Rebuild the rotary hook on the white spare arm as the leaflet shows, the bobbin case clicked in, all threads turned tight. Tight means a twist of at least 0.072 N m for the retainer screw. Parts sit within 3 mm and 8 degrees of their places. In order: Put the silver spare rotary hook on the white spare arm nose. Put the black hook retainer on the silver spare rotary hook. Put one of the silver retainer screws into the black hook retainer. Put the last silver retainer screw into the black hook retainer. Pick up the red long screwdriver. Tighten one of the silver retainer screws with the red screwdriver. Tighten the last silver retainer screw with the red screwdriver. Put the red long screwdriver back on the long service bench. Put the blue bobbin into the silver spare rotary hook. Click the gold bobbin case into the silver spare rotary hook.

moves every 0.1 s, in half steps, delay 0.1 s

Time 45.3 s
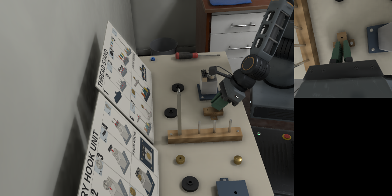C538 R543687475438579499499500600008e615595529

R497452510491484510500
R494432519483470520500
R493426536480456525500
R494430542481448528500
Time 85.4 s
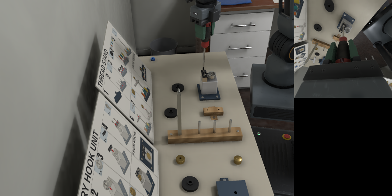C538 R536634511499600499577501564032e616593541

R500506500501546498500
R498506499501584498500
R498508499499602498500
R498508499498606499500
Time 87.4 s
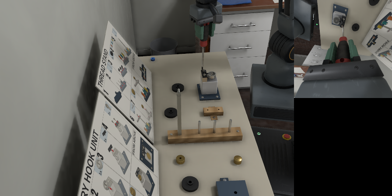C538 R536634511499600499405499468032e616593541

R500508500501608496500
R502508501499606496500
R502508501499608496500
R502506501499602496500
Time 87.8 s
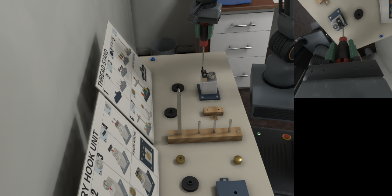C538 R536634511499600499411499545032e616593541

R501500498499562496500
R501492498499516498500
R500490500500460500500
R502494501500418500500
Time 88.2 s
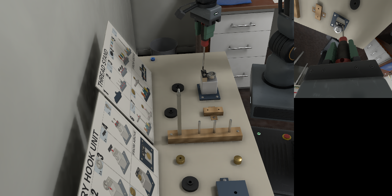C538 R536634511500600500440500580032e615593541

R500498500502400501500
R500500500501396502500
R500500500501394502500
R500500500502394501500
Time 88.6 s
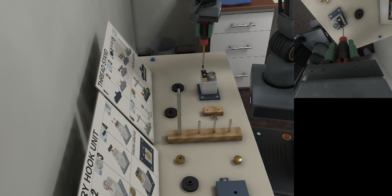C538 R536633511500600500403500523032e615593541

R500500500502394501500
R500500500499396502500
R499498502499396502500
R499498502502396501500
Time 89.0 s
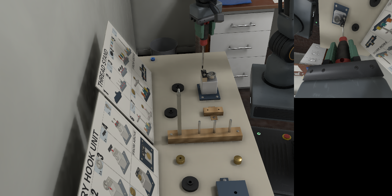C538 R536633511500600500416500446032e615593541

R500500500502396501500
R500500500501396502500
R500500500501396502500
R500500500501396502500
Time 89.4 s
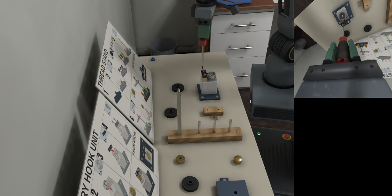C538 R536633511499600500480500402032e616593541

R500500500502396501500
R500498500502396501500
R500500500501394502500
R500500500501394502500
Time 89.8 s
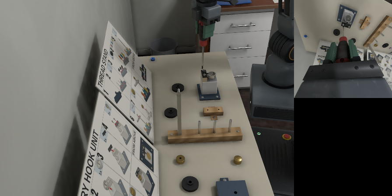C538 R536633511499600500555500417032e616593541

R502500501502396501500
R500500500502394501500
R500500500501394502500
R500498500501394502500
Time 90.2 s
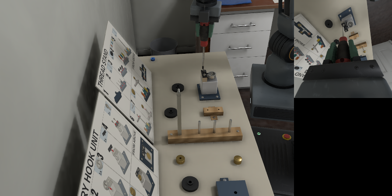C538 R536633511499600500598501482032e616593541

R500498500502396501500
R500502500500402500500
R500508500500440500500
R499514502
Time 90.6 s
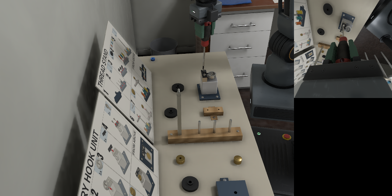C538 R536633511500600499583501556032e615593541

R500512500
R500508500500500500500
hold
hold
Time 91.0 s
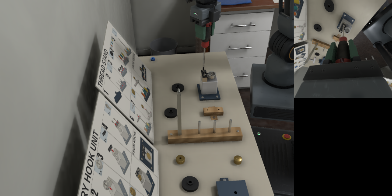C538 R536634511499600499577501564032e616593541

R498508499500546500500
R498508499499590498500
R498508499499604498500
R498508499498606499500
